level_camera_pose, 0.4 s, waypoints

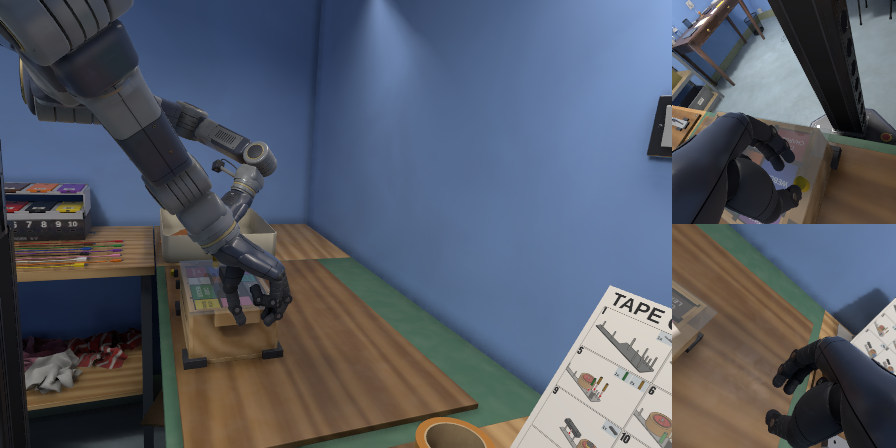R -103 297 646, 0 100 -1, 92 0 38, 24, tips 15 27 124, 24 66 125, 6 66 125, -10 40 66, -21 39 60. L -259 302 1018, -12 99 5, 39 0 92, 23, tips 14 -28 124, 23 -67 125, 6 -66 125, -10 -41 60, -22 -40 54. Base. Camera 462, 2 22 98, 100 -8 0
R474574411500600499592500538024t500500500i500500500m500500500r500500500l500500500 L435576505488599505539500592023t500500500i500500500m500500500r500500500l500500500 B500500500

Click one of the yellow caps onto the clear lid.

R474574412500600499592500538023i500499500m500499500l500500499 L433579502500600500539500592024m500499500r500501505l501502505
